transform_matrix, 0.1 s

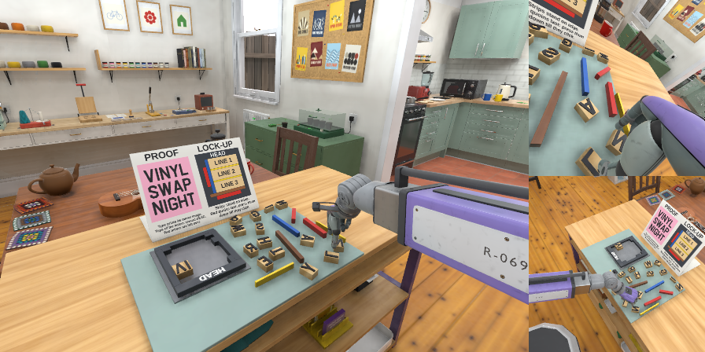R 669 -94 74, -1 1 -100, 87 -49 -2, 29, tips 15 14 122, 15 80 123, 7 36 86, -9 31 78, -18 33 70. Base. Camera 144 388 550, 83 -40 -38, -43 -90 1
matrix: 0.490 0.872 -0.011 0.669 0.872 -0.490 0.012 -0.094 0.005 -0.016 -1.000 0.074; gripper: 0.029; thumb: 0.015 0.014 0.122; index: 0.015 0.080 0.123; middle: 0.007 0.036 0.086; ring: -0.009 0.031 0.078; little: -0.018 0.033 0.070
base: 0.000 0.000 0.000

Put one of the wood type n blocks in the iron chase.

matrix: 0.533 0.846 -0.002 0.677 0.846 -0.533 -0.001 -0.139 -0.002 -0.001 -1.000 0.068
